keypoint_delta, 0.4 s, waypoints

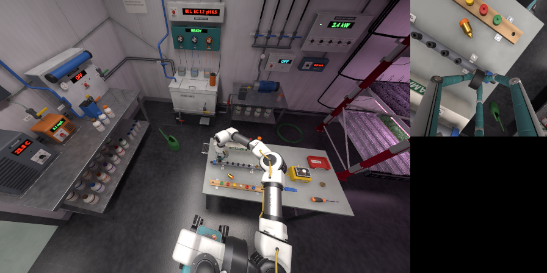R 113 1011 536, 1 100 -1, -100 1 10, 18, tips 0 -21 199, 10 8 197, -9 8 197. Base. Camera 1119, 0 80 60, 100 0 0

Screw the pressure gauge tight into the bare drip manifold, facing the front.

R505501505476501487519500513t500521493i498486497m499486498 B500500500
